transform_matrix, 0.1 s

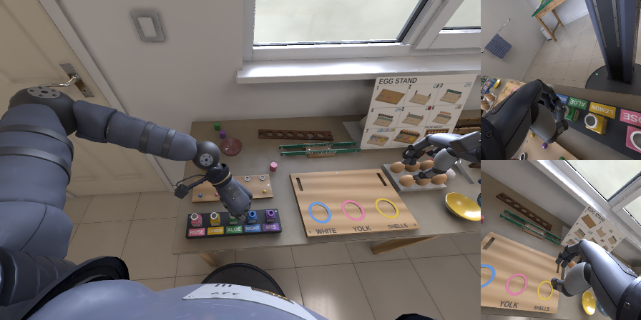R 438 -381 1034, 0 0 -100, 100 0 0, 29, tips 15 25 124, 23 69 125, 6 69 125, -10 40 66, -22 39 59. L 317 60 854, 0 0 -100, 53 84 -1, 0, tips 17 -36 105, 19 -52 105, 7 -44 75, -10 -40 66, -21 -39 59. Base. Head 9 53. Camera 121 11 1396, 60 9 -79, 15 -99 0
right matrix: 0.001 1.000 0.001 0.438 1.000 -0.001 0.003 -0.381 0.003 0.001 -1.000 1.034; gripper: 0.029; thumb: 0.015 0.025 0.124; index: 0.023 0.069 0.125; middle: 0.006 0.069 0.125; ring: -0.010 0.040 0.066; little: -0.022 0.039 0.059
left matrix: -0.845 0.535 -0.003 0.317 0.535 0.845 -0.005 0.060 0.000 -0.006 -1.000 0.854; gripper: 0.000; thumb: 0.017 -0.036 0.105; index: 0.019 -0.052 0.105; middle: 0.007 -0.044 0.075; ring: -0.010 -0.040 0.066; little: -0.021 -0.039 0.059
base: 0.000 0.000 0.000
head: 0.155 0.918

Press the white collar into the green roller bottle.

right matrix: 0.001 1.000 -0.001 0.439 1.000 -0.001 0.003 -0.380 0.003 -0.001 -1.000 1.033; little: -0.021 0.039 0.059
left matrix: -0.843 0.538 -0.005 0.316 0.538 0.843 0.001 0.062 0.005 -0.002 -1.000 0.838; thumb: 0.017 -0.038 0.106; index: 0.019 -0.052 0.108; middle: 0.007 -0.044 0.074; little: -0.021 -0.039 0.060
